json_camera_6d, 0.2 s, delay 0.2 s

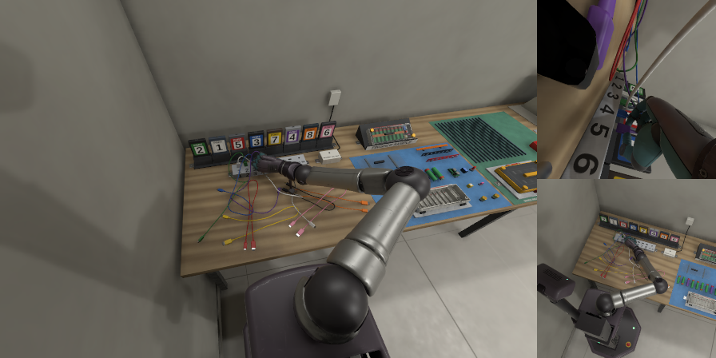R -39 -95 963, -35 -54 76, -93 18 -31, 2, tips 15 34 106, 18 58 109, 7 46 62, -11 43 55, -22 42 51. Base. Camera 767, 0 -61 -79
{"arm": {"position": [-0.039, -0.095, 0.963], "rotation": [-0.033, 0.824, 0.565, -0.935, 0.175, -0.309], "gripper": 0.002, "thumb": [0.015, 0.034, 0.106], "index": [0.018, 0.058, 0.109], "middle": [0.007, 0.046, 0.062], "ring": [-0.011, 0.043, 0.055], "little": [-0.022, 0.042, 0.051]}, "base": [0.000, 0.000, 0.000]}

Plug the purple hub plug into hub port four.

{"arm": {"position": [-0.038, -0.095, 0.961], "rotation": [-0.079, 0.828, 0.555, -0.930, 0.139, -0.340], "gripper": 0.000, "thumb": [0.019, 0.044, 0.101], "index": [0.020, 0.046, 0.102], "middle": [0.006, 0.046, 0.062], "ring": [-0.011, 0.044, 0.054], "little": [-0.022, 0.042, 0.050]}, "base": [0.000, 0.000, 0.000]}
